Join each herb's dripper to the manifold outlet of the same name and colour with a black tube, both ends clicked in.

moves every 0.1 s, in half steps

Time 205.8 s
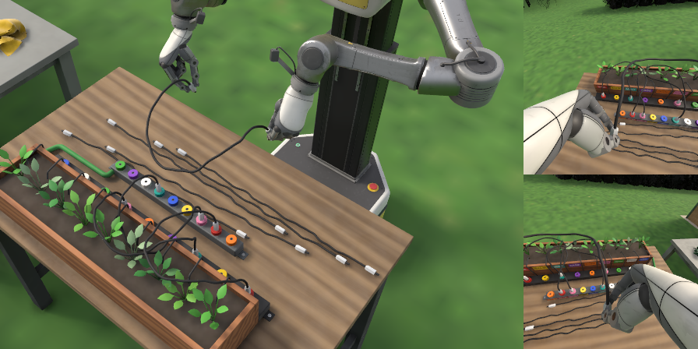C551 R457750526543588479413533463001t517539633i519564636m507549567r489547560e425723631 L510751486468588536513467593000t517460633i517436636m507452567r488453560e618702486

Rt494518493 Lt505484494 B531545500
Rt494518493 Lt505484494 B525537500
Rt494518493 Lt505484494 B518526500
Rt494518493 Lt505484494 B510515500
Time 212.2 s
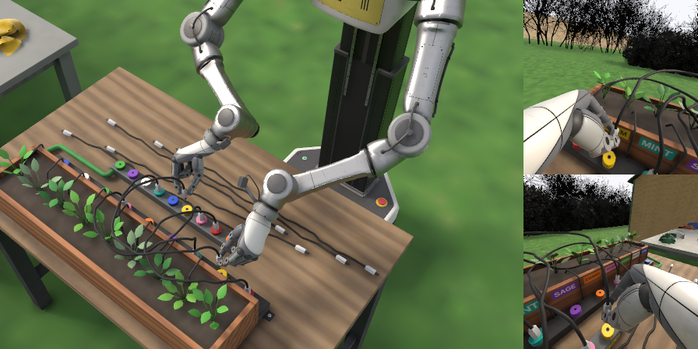C551 R451806485489583446401496512001t517539634i517563636m507549567r489547560e459756594 L479807432433574492495506600000t517461634i517436636m507452567r488453560e593751488

Rt494519493 Lt506483494
Rt494519493 Lt506483494
Rt494519493 Lt506483494
Rt494519493 Lt506483494i504520492
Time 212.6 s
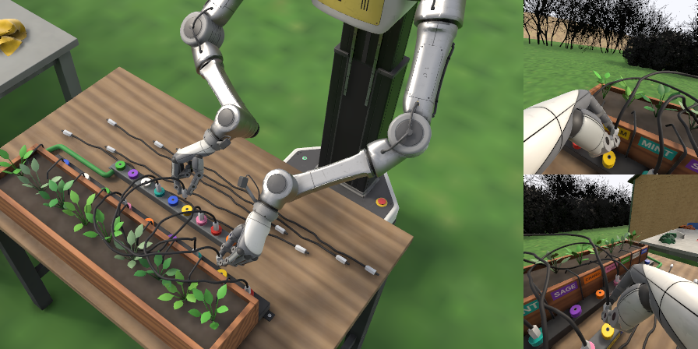C551 R451806485490583446401496512001t517539634i517563636m507549567r489547560e459756594 L479807432433574492495506600000t517461634i517436636m507452567r488453560e593751488

Rt494519493 Lt506483494
Rt494519493 Lt505483494
Rt494519493 Lt506483494
Rt494519493 Lt506483494
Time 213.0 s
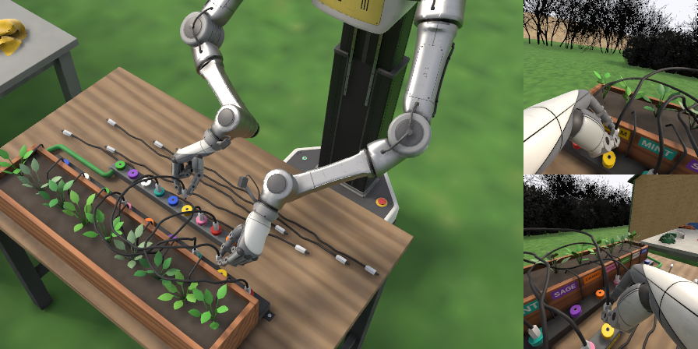C551 R451806485489583446401496512001t517539634i517563636m507549567r489547560e459756594 L479807432433574492495506600000t517461634i519436636m507452567r488453560e593751488

Rt494519493 Lt506483494
Rt494519493 Lt506483494
Rt494519493 Lt506483494
Rt494519493 Lt506483494
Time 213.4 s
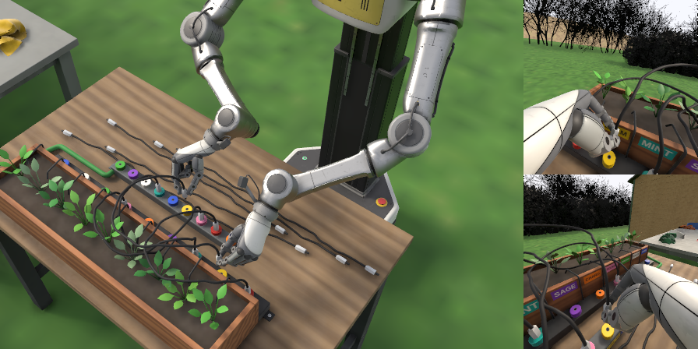C551 R451806485489583446401496512001t517538634i517563636m507549567r489547560e459756594 L479807432433574492495506600000t517461634i519436636m507452567r488453560e593751488

Rt494519493 Lt507483494
Rt494519493 Lt507483494
Rt494519493 Lt507483494
Rt494519493 Lt507483494
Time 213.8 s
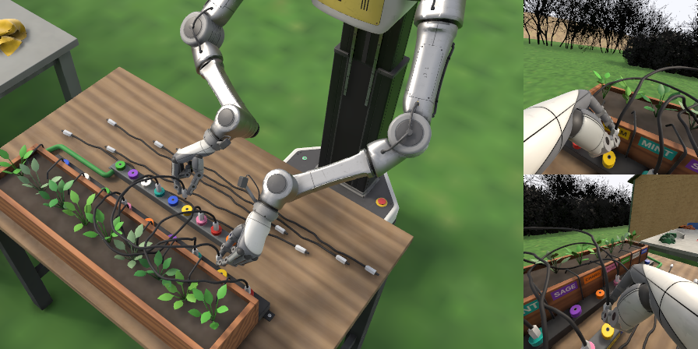C551 R451806485489583446401496512001t517539634i517563636m507549567r489547560e459756594 L479807432433574492495506600000t517461634i519436636m507452567r488453560e593751488

Rt494519493 Lt507483494
Rt494519493 Lt507483494
Rt494519493 Lt507483494
Rt494519493 Lt508483494
Rt494519493 Lt508483494
Rt494519493 Lt508483494
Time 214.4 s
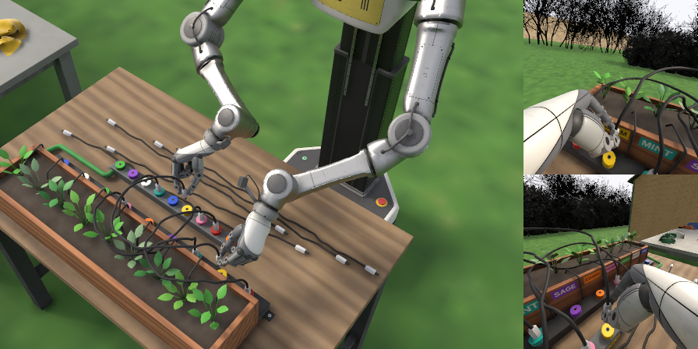C551 R451806485489583446401496512001t517539634i517563636m507549567r489547560e459756594 L479807432433574492495506600000t517461634i519436636m507452567r488453560e593751488

Rt494519493 Lt508483494
Rt494519493 Lt508483494
Rt494519493 Lt508483494
Rt494519493 Lt508483494
Rt494519493 Lt508483494
Rt494519493 Lt508483494
Rt494519493 Lt508483494
Rt494519493 Lt508483494
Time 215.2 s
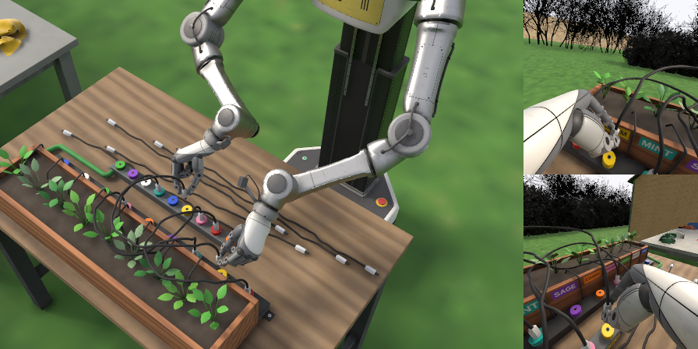C551 R451806485489583446401496512001t517539634i517563636m507549567r489547560e459756594 L479807432433574492495506600000t517461634i519436636m507452567r488453560e593751488

Rt494519493 Lt508483494
Rt494519493 Lt508483494
Rt494519493 Lt508483494
Rt494519493 Lt508483494
Rt494519493 Lt508483494
Rt494519493 Lt509483494
Rt494519493 Lt509483494
Rt494519493 Lt509483494
Rt494519493 Lt509483494
Rt494519493 Lt509483494
Rt494519493 Lt509483494
Rt494519493 Lt509483494
Rt494519493 Lt509483494
Rt494519493 Lt509483494
Rt494519493 Lt509483494
Rt494519493 Lt509483494
Rt494519493 Lt509483494
Rt494519493 Lt509483494
Rt494519493 Lt509483494
Rt494519493 Lt509483494
Rt494519493 Lt509483494
Rt494519493 Lt509483494
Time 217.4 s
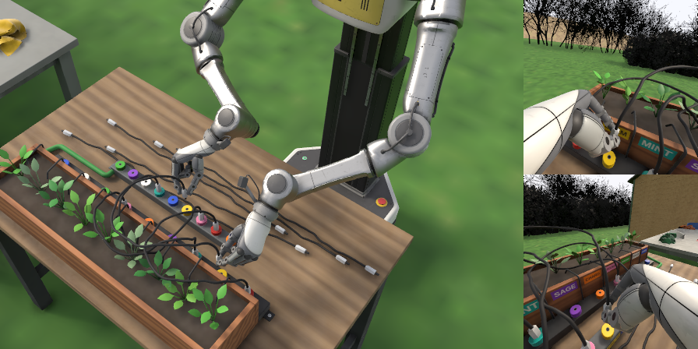C551 R451806485490583446401496512001t517539634i517563636m507549567r489547560e459756594 L479807432433574492495506600000t517461634i519436636m507452567r488453560e593751488

Rt494519493 Lt509483494
Rt494519493 Lt509483494
Rt494519493 Lt509483494
R501514502503500500500t494519493 L504514502508502504500t509483494
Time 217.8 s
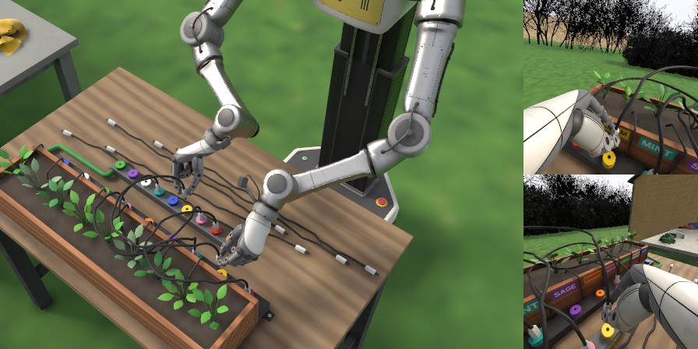C551 R451806485489583446401496512001t517539634i517563636m507549567r489547560e459756594 L479807432433574492495506600000t517461634i519436636m507452567r488453560e593751488

R501538502506502501500t494519493 L506540501519504509500t509483494
R501548502504502502500t494519493e520508483 L506550501517502510500t509481493
R501540502t494520493i504480492 L504542502t509480492i502522490
R500528503501500502500t494524490i504476489m500500501 L502528503501500502500t510477491i503525489
